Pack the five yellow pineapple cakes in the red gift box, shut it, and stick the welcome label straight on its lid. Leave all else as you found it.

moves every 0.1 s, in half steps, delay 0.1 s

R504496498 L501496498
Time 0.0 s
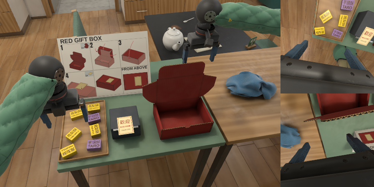C545 R558637432500600500402500480110e681602409 L437644360500600500598500520110e402624244

R504474498
R501436498 L504496498
R501406498 L504496498
R502398497e477448487
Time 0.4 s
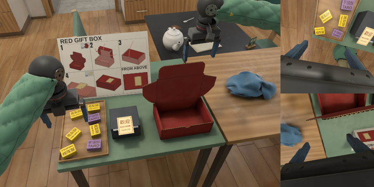C545 R558630433500600500402500480110e681600409 L437644360500600500598500520110e402624244

R504426498e483450486
R503458499e487468491
hold
hold
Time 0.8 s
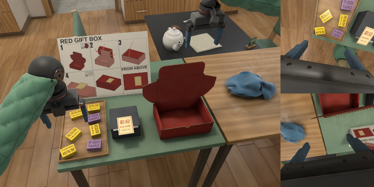C545 R558617432500600500402500480110e679590406 L437644360500600500598500520110e402624244

hold
hold
hold
R504494493
